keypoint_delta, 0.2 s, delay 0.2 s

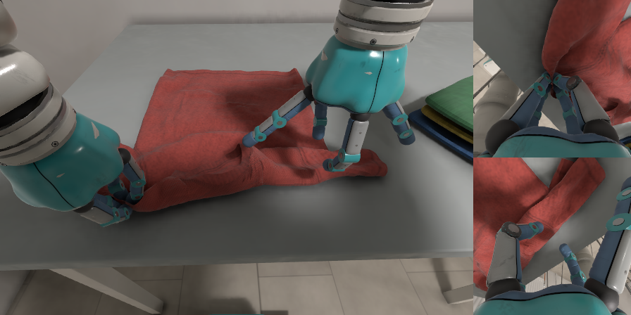R 110 191 191, 1 100 -1, 1 -1 -100, 37, tips 0 -26 123, 96 0 109, 0 25 123, -95 0 109. L -138 228 134, 4 99 14, -38 -11 92, 1, tips 0 6 124, 7 0 128, 0 -8 125, -8 0 125. Base. Head 0 48. Camera 254, 0 74 67, 100 0 0

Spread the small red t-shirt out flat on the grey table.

R493515511501500495501501504t500500500i500500500m500499500r499500498 L500500500502501496498500504t500470475i451500456m500540461r540500460 B500500500 E500499
